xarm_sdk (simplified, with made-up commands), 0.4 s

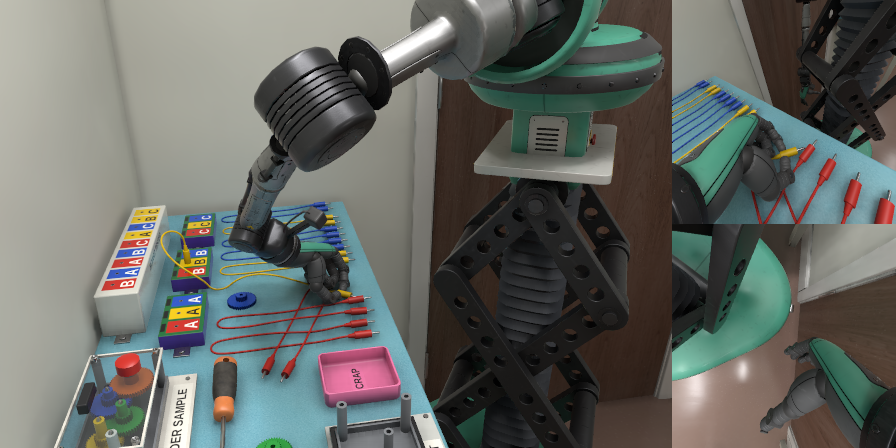R -21 -270 450, -68 -6 -73, 73 -6 -68, 96, tips 15 -12 123, 21 106 124, 4 106 125, -13 107 122, -28 104 102. L 258 214 796, -45 -2 -89, -5 100 0, 0, tips 18 -34 106, 19 -56 107, 7 -43 72, -10 -41 64, -21 -40 58. Base. Camera -103 953 1319, 40 -81 -42, -90 -43 -3
right.set_servo_cartesian([-21.4, -270.4, 449.7, -137.1, 4.6, 89.7])
right.set_gripper_position(850)
right.move_thumb(15.0, -12.1, 123.0)
right.move_index(21.1, 105.7, 124.2)
right.move_middle(4.0, 106.4, 125.3)
right.move_ring(-12.5, 106.7, 121.6)
right.move_little(-28.2, 104.4, 102.2)
left.set_servo_cartesian([258.1, 213.5, 795.8, -179.9, -27.0, -177.3])
left.set_gripper_position(4)
left.move_thumb(17.8, -34.4, 105.6)
left.move_index(18.8, -56.2, 107.4)
left.move_middle(6.6, -43.4, 71.6)
left.move_ring(-9.9, -40.5, 63.8)
left.move_little(-21.1, -39.6, 58.0)
base.move(0.0, 0.0, 0.0)

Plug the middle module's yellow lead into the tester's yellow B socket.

right.set_servo_cartesian([-21.4, -270.4, 449.7, -137.1, 4.7, 89.7])
right.move_thumb(14.9, -12.0, 123.1)
right.move_index(21.1, 105.6, 124.3)
right.move_middle(3.9, 106.3, 125.3)
right.move_ring(-12.6, 106.7, 121.6)
left.set_servo_cartesian([257.4, 214.0, 794.8, -179.9, -27.1, -177.4])
left.set_gripper_position(0)
left.move_thumb(17.9, -40.8, 103.1)
left.move_index(19.6, -49.0, 104.3)
left.move_middle(6.6, -43.4, 67.0)
left.move_ring(-9.8, -40.5, 59.2)
left.move_little(-20.9, -40.0, 54.4)
